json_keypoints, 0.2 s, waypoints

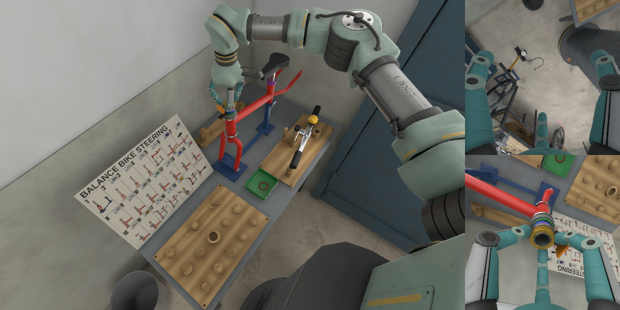R 589 -403 370, 0 0 -100, 21 98 0, 38, tips 0 -27 146, 14 21 144, -25 15 147. L 408 350 594, 0 0 -100, 0 -100 0, 142, tips 0 82 147, 71 -41 147, -71 -41 147. Base. Camera 246 47 897, 34 -45 -82, -82 -57 -3
{"right": {"points": [589.3, -402.7, 490.0, 583.1, -431.1, 370.0, 595.3, -374.4, 370.0], "thumb": [0.0, -27.3, 145.7], "index": [13.6, 21.0, 144.4], "middle": [-24.6, 14.7, 146.6]}, "left": {"points": [408.2, 349.8, 713.7, 408.0, 268.7, 593.7, 408.0, 430.8, 593.7], "thumb": [0.0, 82.0, 146.6], "index": [71.1, -41.0, 146.5], "middle": [-71.1, -41.0, 146.5]}, "base": [0.0, 0.0, 0.000]}

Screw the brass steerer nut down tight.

{"right": {"points": [590.3, -402.9, 489.7, 592.4, -431.0, 369.7, 587.6, -374.8, 369.6], "thumb": [0.0, -26.8, 145.7], "index": [11.2, 19.1, 143.4], "middle": [-24.0, 15.3, 146.0]}, "left": {"points": [408.5, 349.4, 713.6, 408.3, 268.5, 593.6, 408.3, 430.6, 593.7]}, "base": [-0.1, 0.0, 0.000]}
